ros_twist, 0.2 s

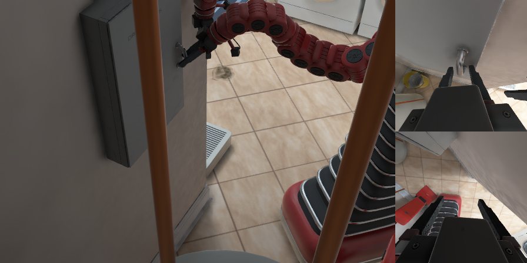R 655 -170 1169, 0 0 -100, 0 -100 0, 80. L 760 -32 1245, 63 -30 -72, -43 -90 0, 36. Camera 1070 1286 2294, -18 -68 -71, -96 26 -1

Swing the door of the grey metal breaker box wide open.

right_twist: {linear: {x: 0.000, y: 0.000, z: 0.000}, angular: {x: 0.00, y: 0.00, z: 0.00}}
right_gripper: {position: 0.080}
left_twist: {linear: {x: -0.003, y: 0.001, z: -0.001}, angular: {x: 0.00, y: 0.00, z: 0.00}}
left_gripper: {position: 0.000}
